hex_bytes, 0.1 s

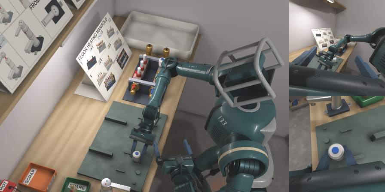R 24 1397 901, -27 69 -67, -93 0 38, 37. L 147 1129 786, -19 7 98, 98 12 18, 110. Base. Camera 2241, 3 74 67, 100 -4 0

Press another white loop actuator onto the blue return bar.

84380E73B80A8007F6C22800800800800800800000800800800
